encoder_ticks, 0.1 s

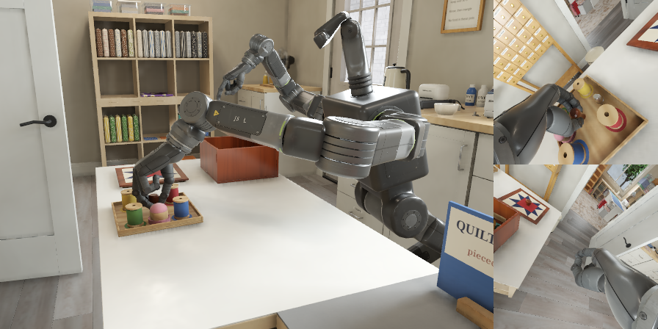R joints 130 86 -65 118 95 -101 31, 401 -396 193, 0 -1 -100, 100 1 0, 0, tips 33 78 94, 29 110 121, 6 40 64, -10 37 59, -22 38 55. L joints 112 44 -87 86 69 -70 44, 676 230 33, 0 0 -100, -100 3 0, 6, tips 15 -36 124, 24 -59 125, 6 -55 125, -10 -41 58, -21 -40 53. Torso joints 119. Base. Camera 633 1053 328, -18 -95 -25, -98 19 0
3525,3028,1307,3385,3127,899,2402,0,33,78,94,29,110,121,6,40,64,-10,37,59,-22,38,55,3322,2547,1057,3025,2834,1256,2543,6,15,-36,124,24,-59,125,6,-55,125,-10,-41,58,-21,-40,53,119,0,0,2048

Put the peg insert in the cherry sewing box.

3525,3028,1307,3386,3127,899,2402,0,33,78,95,29,110,122,6,40,64,-10,37,59,-22,38,55,3342,2541,1072,3013,2852,1230,2527,0,16,-45,121,23,-55,123,6,-50,123,-10,-42,56,-21,-41,51,119,0,0,2048
